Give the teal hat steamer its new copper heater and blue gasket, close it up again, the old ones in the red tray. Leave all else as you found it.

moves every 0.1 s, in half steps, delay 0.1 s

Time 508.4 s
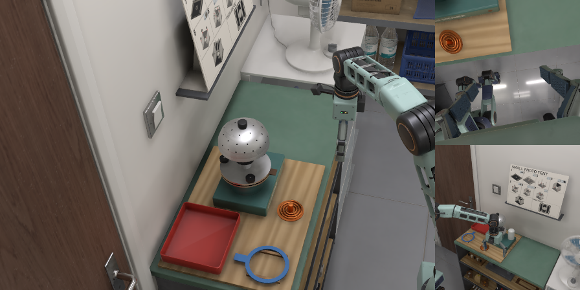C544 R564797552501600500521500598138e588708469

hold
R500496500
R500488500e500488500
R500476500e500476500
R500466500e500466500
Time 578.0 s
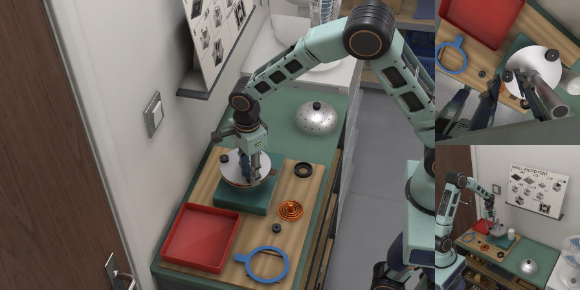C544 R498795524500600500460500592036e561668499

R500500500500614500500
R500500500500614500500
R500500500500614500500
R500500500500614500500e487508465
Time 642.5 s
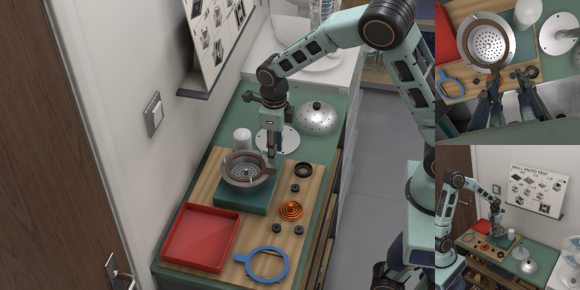C544 R516792539501600501531499595040e569663500

R497518468498500499497
R500512487
hold
R500500500
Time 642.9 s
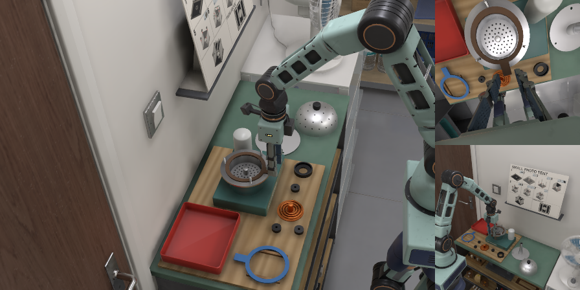C544 R516795532501600500532499595037e568663498

hold
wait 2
R500510500
R501518498
R501520498
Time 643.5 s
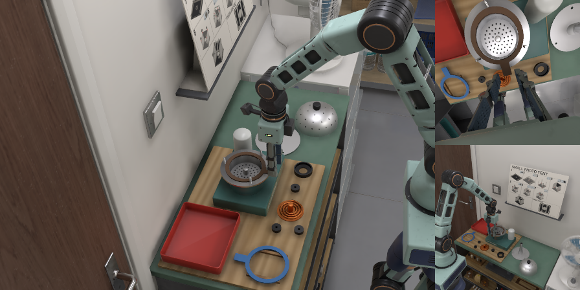C544 R516796532501600500532500595037e568664498

R502514501
R502508501
hold
hold
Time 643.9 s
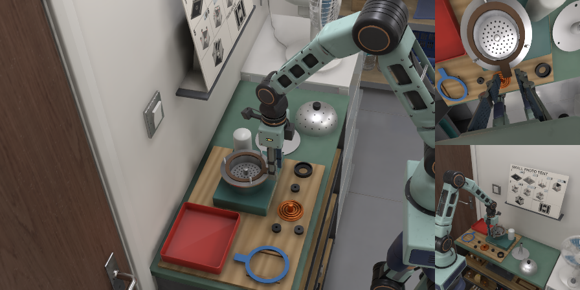C544 R516799532501600500531500595037e566665499

R499498502502498501463
hold
R500500500500500500500
hold
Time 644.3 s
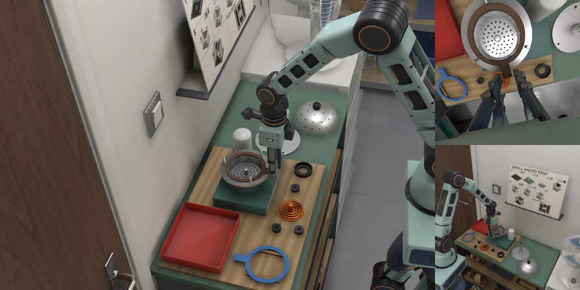C544 R516799532501600501531499595025e566665499

hold
hold
hold
hold
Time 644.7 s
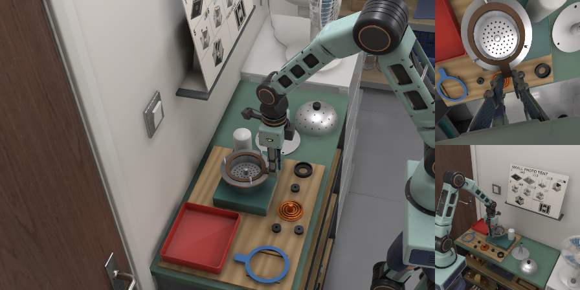C544 R516799532501600500531499595021e566665499

R500478500
R500456500
R497450498500494500500
R486456495500486500500
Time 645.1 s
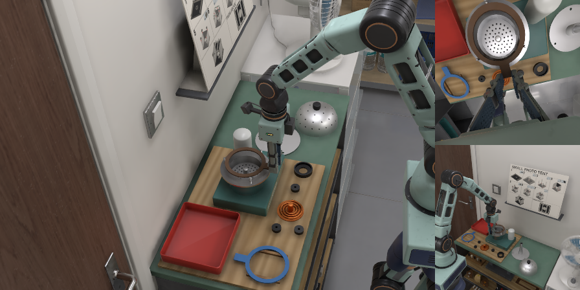C544 R516793532501600500530499595021e569663498

R459470484500468500500
R435486473500452500500
R420502466500442500500
R411512465500434500500
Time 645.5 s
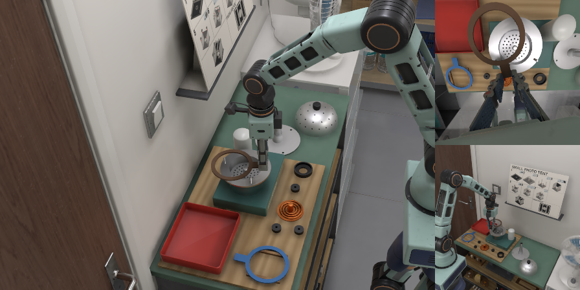C544 R508787529501600500508500600021e569663497

R410520463500432500500e440536502
R412528463499432502500e440540502
R416536465500434503500
R417546467500432503500
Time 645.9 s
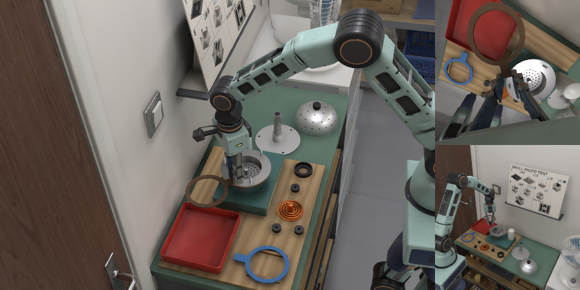C544 R486792520502600500453501588021e556671498

R423556469499432502500
R435564473499436502500
R452568481499440504500
R470564490499450504500
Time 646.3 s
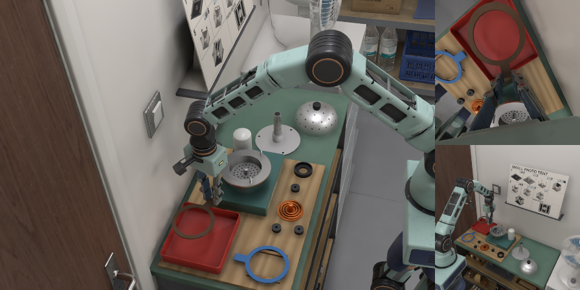C544 R470805514502600500416502554021e542684500

R485552493500462503500
R494534498500476500500
R500516500500488500500
hold
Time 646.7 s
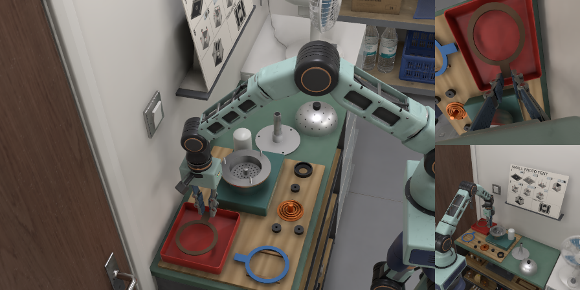C544 R467815512501600500405501531021e537692503

hold
hold
R501514498
R501528498
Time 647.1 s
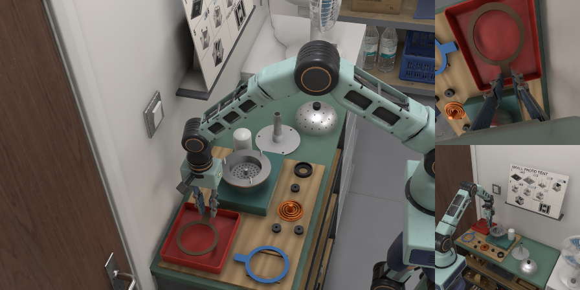C544 R468816513501600500405501531021e537692503

R500534497
R500530500
R500522500
R500516500
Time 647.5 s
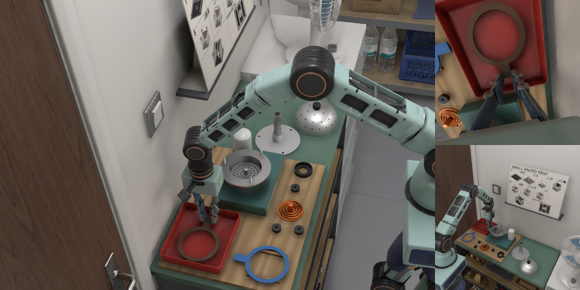C544 R468823512501600500405501531021e535696503

R500508500
R500502500500502500517
hold
hold
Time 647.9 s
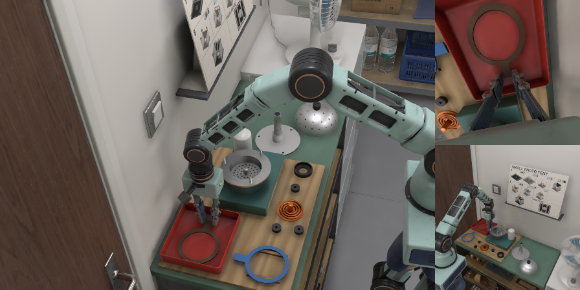C544 R468824512501600500405501531029e534697504

hold
hold
hold
R502478501500510500500
R503452502500524500500
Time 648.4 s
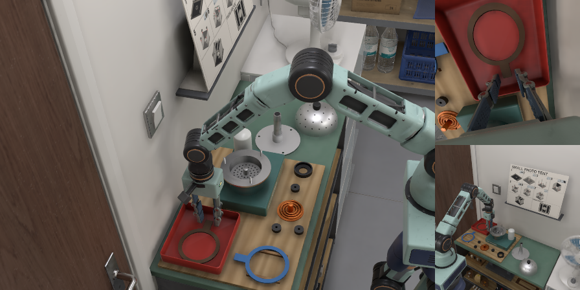C544 R468824512501600500405501531038e534697504

R508426509499546502497
R516414515500566500500
R526410525500574500500
R536418535500576500500
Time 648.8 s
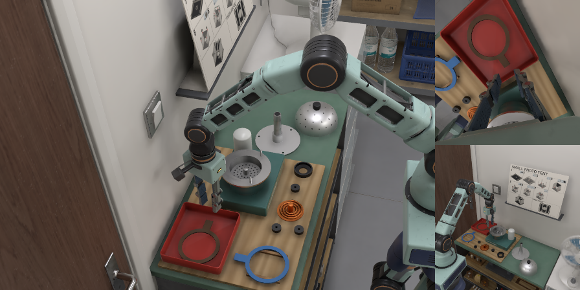C544 R470807515500600500425500566035e540688501

R549428548498578499500
R556438555498578499497
R561452562500576497500
R564466564500574497500
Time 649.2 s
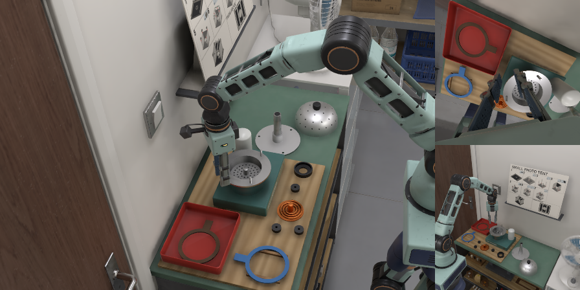C544 R481792526500600500475500597032e550676499

R561484562501568498500
R553498553501558498500
R536510535501542498500
R518516519500528500500
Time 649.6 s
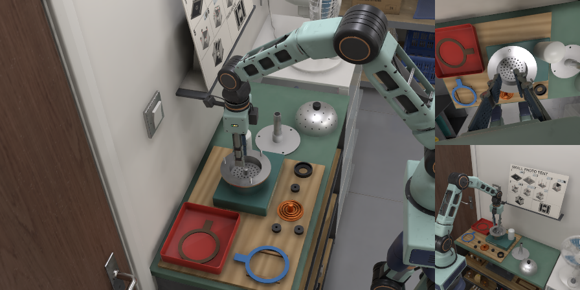C544 R494789538500600500523500597032e557671500

R508514509500514500500
hold
hold
hold
R500522497
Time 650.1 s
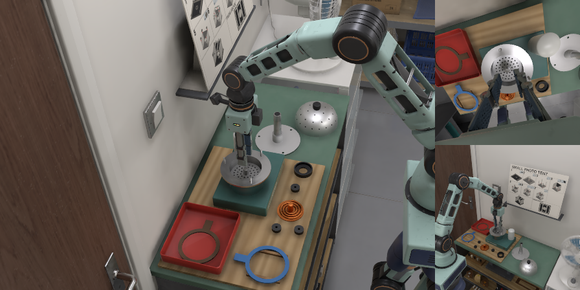C544 R496791540500600500532500595032e557671501

R500544497
R500552500e473522502
R502546501
R500534500
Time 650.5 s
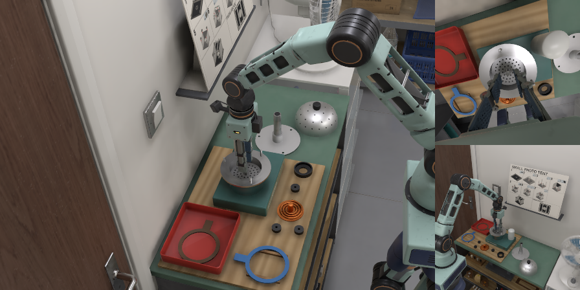C544 R496799539501600500532500595032e553674501

R500522500500500500500
R500512500
hold
hold
